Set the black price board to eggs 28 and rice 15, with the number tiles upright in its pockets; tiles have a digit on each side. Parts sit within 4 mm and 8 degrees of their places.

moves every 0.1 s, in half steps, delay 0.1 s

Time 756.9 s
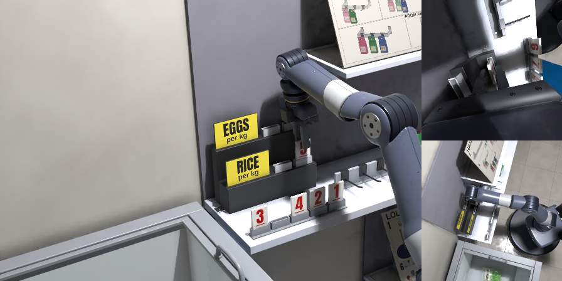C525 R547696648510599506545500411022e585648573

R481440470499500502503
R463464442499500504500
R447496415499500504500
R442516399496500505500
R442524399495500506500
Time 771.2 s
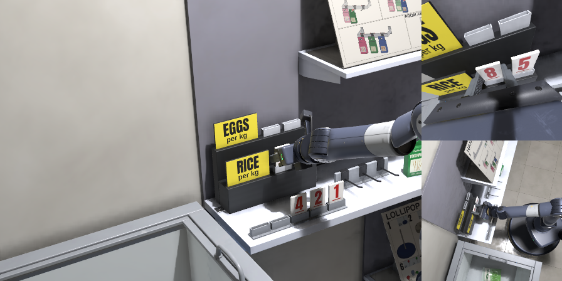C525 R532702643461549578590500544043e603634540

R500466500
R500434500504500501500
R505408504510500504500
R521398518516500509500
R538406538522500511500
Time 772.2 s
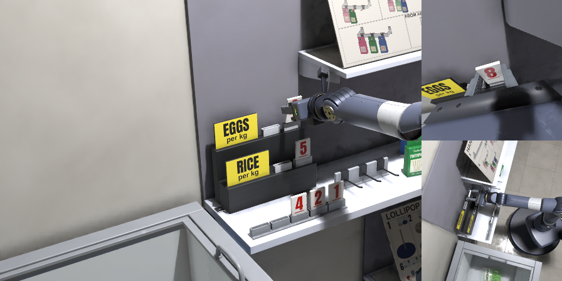C525 R541674660458534584590500544043e606634538

hold
hold
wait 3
R500500497
hold
hold
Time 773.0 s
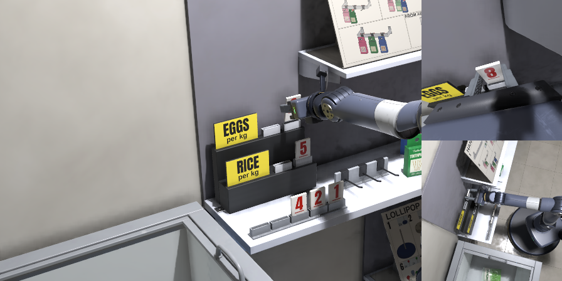C525 R541674661458534584590500544043e605634540

hold
R500500500
R499504502497500497500
R499508504494500498500
R500510503493500496500
R500510503491500495500
R499510502491500495500
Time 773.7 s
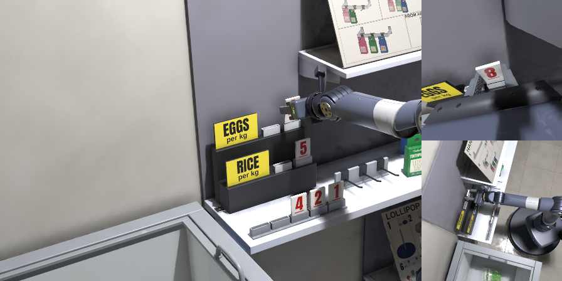C525 R541676662459539583590500544043e604634541

R497512503490500496500
R500512503490500496500
R500512503491500495500
R500510503491500495500
R499510502493500496500
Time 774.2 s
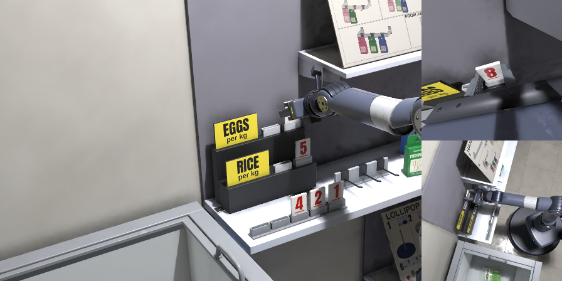C525 R540679662461547579590500544043e603635543

R500508500
R500506500500500500510
R501502498500500500509
hold
hold
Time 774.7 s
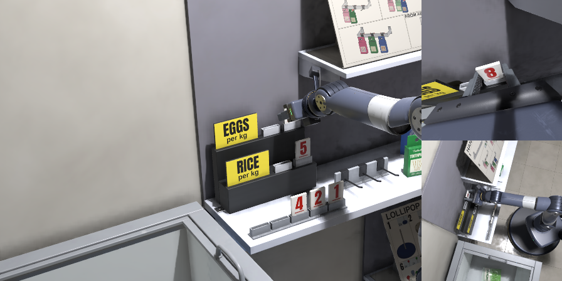C525 R540681663462550578590500544052e603635545

hold
hold
hold
R506492490
R512484474
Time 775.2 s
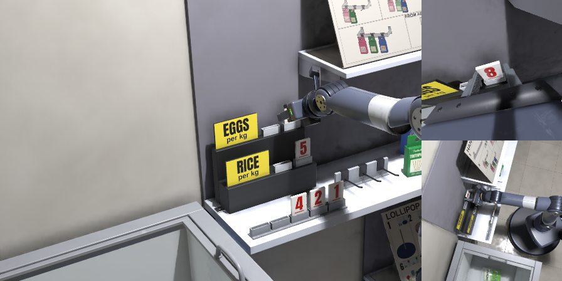C525 R540681663462550578590500544052e603635544

R523478446498500499500
R530480423494500498493
R530508407487500494500
R525542400479500490500
R519562398475500489500
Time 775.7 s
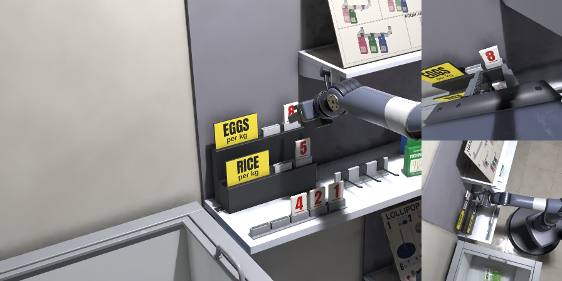C525 R546678647463554575590500544045e610633531

R520568401474500488500
R518576402472500486500
R516580408473500485500
R514582422478500489500
R514580438482500493500
